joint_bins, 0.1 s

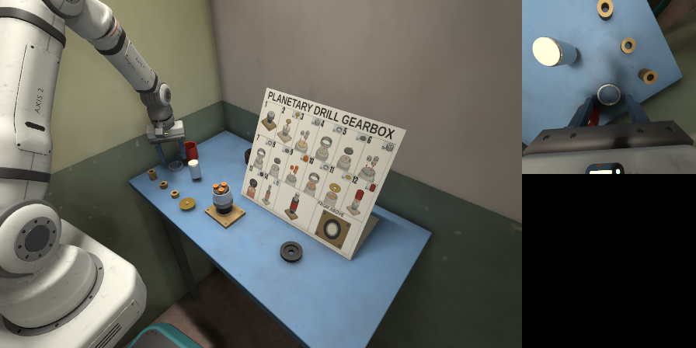R joints -22 38 109 0 33 -24, 536 188 48, 0 0 -100, -72 69 0, 59. Torso joints 518. Base. Camera 35 -482 593, 66 42 -63, 51 -86 -3

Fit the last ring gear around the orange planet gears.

128 128 128 128 128 128 138 128 128 128 128
